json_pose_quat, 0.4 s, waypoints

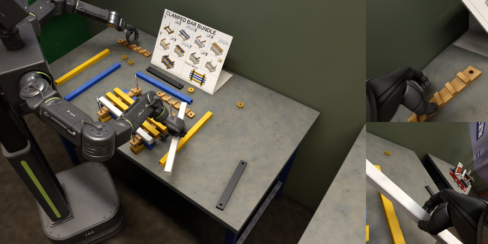R 497 -369 149, 0 0 -100, 81 -59 0, 20, tips 12 23 104, 19 55 105, 5 55 105, -9 36 47, -18 35 43. L 599 435 64, 0 0 -100, -90 -44 0, 38, tips 12 -14 105, 20 -65 105, 5 -64 106, -8 -34 55, -18 -32 50. Base. Camera 164 -1156 1190, 28 60 -75, 90 -44 -2
{"right": {"position": [0.497, -0.369, 0.149], "rotation": [0.001, 0.892, 0.451, -0.001], "gripper": 0.020, "thumb": [0.012, 0.023, 0.104], "index": [0.019, 0.055, 0.105], "middle": [0.005, 0.055, 0.105], "ring": [-0.009, 0.036, 0.047], "little": [-0.018, 0.035, 0.043]}, "left": {"position": [0.599, 0.435, 0.064], "rotation": [0.000, 0.848, -0.530, 0.002], "gripper": 0.038, "thumb": [0.012, -0.014, 0.105], "index": [0.020, -0.065, 0.105], "middle": [0.005, -0.064, 0.106], "ring": [-0.008, -0.034, 0.055], "little": [-0.018, -0.032, 0.050]}, "base": [0.000, 0.000, 0.000]}

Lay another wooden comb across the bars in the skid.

{"right": {"position": [0.490, -0.312, 0.226], "rotation": [0.003, 0.843, 0.537, 0.001], "gripper": 0.005, "thumb": [0.014, 0.042, 0.098], "index": [0.018, 0.045, 0.103], "middle": [0.005, 0.047, 0.101], "ring": [-0.009, 0.035, 0.047], "little": [-0.018, 0.034, 0.043]}, "left": {"position": [0.598, 0.437, 0.039], "rotation": [0.001, 0.849, -0.528, 0.002], "gripper": 0.039, "thumb": [0.012, -0.014, 0.104], "index": [0.020, -0.064, 0.105], "little": [-0.018, -0.033, 0.050]}}
